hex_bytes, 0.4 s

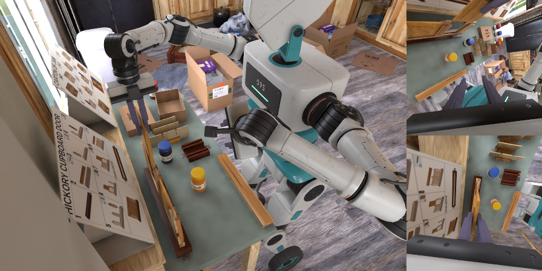R -211 567 631, 7 98 -16, 91 0 42, 13. L 48 550 580, -18 71 68, -17 -71 69, 48. Base. Camera 1705, -3 69 72, 100 4 0

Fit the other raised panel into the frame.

81680886780480081BFFF800800800800800800A0D800800800
